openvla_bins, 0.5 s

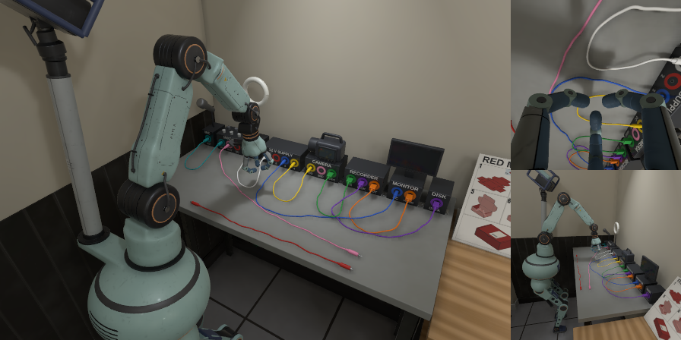R 13 -4 1270, 18 77 61, 77 -50 40, 20, tips 0 -18 133, 16 9 133, -15 9 133. Base. Camera 786, -4 -84 -54

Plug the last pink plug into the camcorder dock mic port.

185 166 65 127 172 161 37 128 128 128 128 128 128 128 128 128 128 128 128
